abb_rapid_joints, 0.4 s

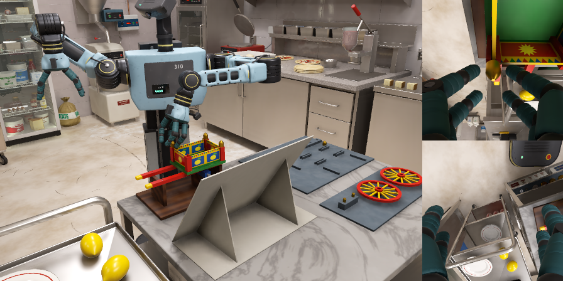R joints 44 132 -19 125 -48 97 104, 263 -395 364, 0 0 -100, 0 100 0, 112, tips 19 -66 131, 19 66 131, -19 66 131, -19 -66 131. L joints 95 26 -92 115 -95 65 110, 396 -63 195, 15 -40 -91, 94 33 1, 29, tips 19 23 131, 19 -22 131, -19 -21 131, -19 21 131. Torso joints 715. Base. Camera 1523 -227 645, -90 25 -37, 28 96 -2
T_ROB_R: MoveAbsJ [44.4,131.8,-19.3,124.5,-47.6,97.4,104.0], vmax, fine, tool0;
T_ROB_R: g_MoveTo 111.7;
T_ROB_R: Set_thumb [18.6,-65.8,131.2];
T_ROB_R: Set_index [18.6,65.7,131.2];
T_ROB_R: Set_middle [-18.6,65.7,131.2];
T_ROB_R: Set_ring [-18.6,-65.7,131.2];
T_ROB_L: MoveAbsJ [94.5,25.7,-92.0,114.8,-95.2,64.7,110.4], vmax, fine, tool0;
T_ROB_L: g_MoveTo 28.7;
T_ROB_L: Set_thumb [18.5,22.8,131.1];
T_ROB_L: Set_index [18.6,-22.1,130.9];
T_ROB_L: Set_middle [-18.6,-20.7,130.8];
T_ROB_L: Set_ring [-18.6,20.7,130.7];
Set_torso [715.0];
Set_base [0.0,0.0,0.0];

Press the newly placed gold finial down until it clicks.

T_ROB_R: MoveAbsJ [44.4,131.8,-19.4,124.5,-47.7,97.4,104.0], vmax, fine, tool0;
T_ROB_L: MoveAbsJ [101.6,6.3,-91.7,95.6,-79.9,86.4,108.3], vmax, fine, tool0;
T_ROB_L: Set_thumb [18.5,22.5,131.0];
T_ROB_L: Set_index [18.6,-22.8,130.8];
T_ROB_L: Set_middle [-18.6,-22.0,130.9];
T_ROB_L: Set_ring [-18.6,22.7,131.2];
Set_base [0.0,0.1,0.0];
